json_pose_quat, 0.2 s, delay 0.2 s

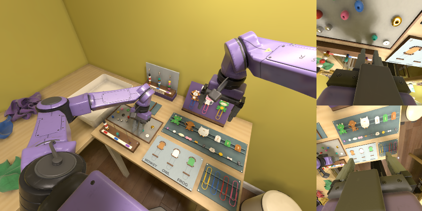R 487 39 287, 0 0 -100, 0 -100 0, 94. L 389 338 40, -43 0 -90, 2 -100 -1, 25. Base. Camera 117 42 652, 57 36 -74, 53 -85 0
{"right": {"position": [0.487, 0.039, 0.287], "rotation": [0.000, -1.000, 0.001, 0.000], "gripper": 0.094}, "left": {"position": [0.389, 0.338, 0.040], "rotation": [0.001, -0.976, -0.009, 0.219], "gripper": 0.025}, "base": [0.000, 0.000, 0.000]}

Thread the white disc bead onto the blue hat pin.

{"right": {"position": [0.488, 0.039, 0.286]}, "left": {"position": [0.406, 0.294, 0.034], "rotation": [0.000, -0.976, -0.009, 0.216]}}
